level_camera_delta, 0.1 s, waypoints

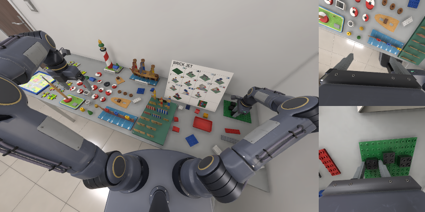R 563 688 405, 0 100 0, 33 0 94, 40. L -428 408 396, 0 100 0, 100 0 -6, 110. Base. Camera 716, 0 83 56, 100 0 0

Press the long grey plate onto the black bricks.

R499487499500501500500 L499500500500500500500 B500500501
